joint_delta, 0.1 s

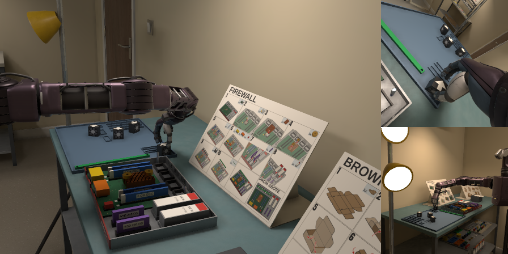R joints 90 50 -110 52 140 -63 -79, 573 -314 54, 0 0 -100, 41 91 0, 40, tips 13 13 105, 20 66 106, 5 66 105, -8 33 56, -18 33 50. Torso joints 645. Base. Camera -485 -886 554, 86 38 -34, 42 -91 4

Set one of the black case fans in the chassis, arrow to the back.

R489500505499501508493499t500500500i500500500m500500500r500500499l500500500 B500500500
